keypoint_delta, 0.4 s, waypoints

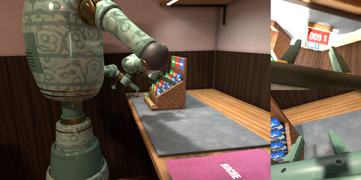R 167 191 1014, 89 44 14, 15 1 -99, 57. L 0 310 1420, 79 61 12, -14 0 99, 66. Base. Camera 1179, 0 22 98, 100 2 0

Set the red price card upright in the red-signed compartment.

R500500500 L500525500499500501501500501 B500500500
